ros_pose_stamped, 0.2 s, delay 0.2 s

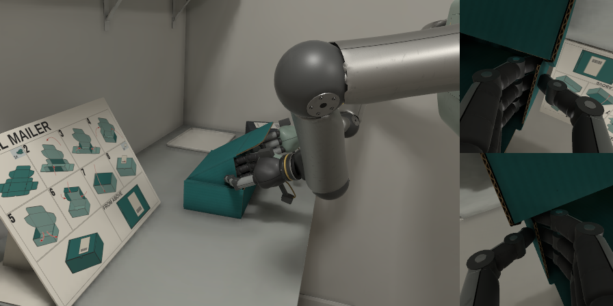R 565 -155 959, 89 26 -37, -17 95 27, 1, tips 0 -11 144, 23 6 146, 0 8 146, -23 10 148. L 565 51 958, 88 -27 -39, 18 95 -26, 0, tips 0 9 145, 23 -4 146, 0 -6 147, -23 -9 147. Base. Camera 357 907 1325, 23 -91 -33, -96 -27 7
right_pose: {position: {x: 0.5652, y: -0.1554, z: 0.9588}, orientation: {x: 0.002, y: 0.827, z: 0.161, w: 0.538}}
right_gripper: {position: 0.0009}
right_thumb: {thumb_x: 0.0000, thumb_y: -0.0107, thumb_z: 0.1442}
right_index: {index_x: 0.0230, index_y: 0.0060, index_z: 0.1459}
right_middle: {middle_x: 0.0000, middle_y: 0.0080, middle_z: 0.1462}
right_ring: {ring_x: -0.0230, ring_y: 0.0095, ring_z: 0.1478}
left_pose: {position: {x: 0.5650, y: 0.0505, z: 0.9577}, orientation: {x: 0.007, y: 0.834, z: -0.160, w: 0.528}}
left_gripper: {position: 0.0000}
left_thumb: {thumb_x: 0.0000, thumb_y: 0.0093, thumb_z: 0.1445}
left_index: {index_x: 0.0230, index_y: -0.0039, index_z: 0.1463}
left_middle: {middle_x: 0.0000, middle_y: -0.0063, middle_z: 0.1473}
left_ring: {ring_x: -0.0230, ring_y: -0.0092, ring_z: 0.1466}
base: {forward: 0.0000, left: 0.0000, turn_left: 0.000}

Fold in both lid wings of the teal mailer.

right_pose: {position: {x: 0.5651, y: -0.1546, z: 0.9589}, orientation: {x: 0.003, y: 0.827, z: 0.162, w: 0.538}}
right_gripper: {position: 0.0108}
right_thumb: {thumb_x: 0.0000, thumb_y: -0.0180, thumb_z: 0.1442}
right_index: {index_x: 0.0230, index_y: 0.0140, index_z: 0.1463}
right_middle: {middle_x: 0.0000, middle_y: 0.0143, middle_z: 0.1460}
right_ring: {ring_x: -0.0230, ring_y: 0.0173, ring_z: 0.1470}
left_pose: {position: {x: 0.5660, y: 0.0507, z: 0.9571}, orientation: {x: 0.008, y: 0.833, z: -0.161, w: 0.529}}
left_thumb: {thumb_x: 0.0000, thumb_y: -0.0013, thumb_z: 0.1403}
left_index: {index_x: 0.0230, index_y: 0.0014, index_z: 0.1438}
left_middle: {middle_x: 0.0000, middle_y: 0.0021, middle_z: 0.1438}
left_ring: {ring_x: -0.0230, ring_y: 0.0022, ring_z: 0.1412}
base: {forward: 0.0000, left: 0.0001, turn_left: 0.000}
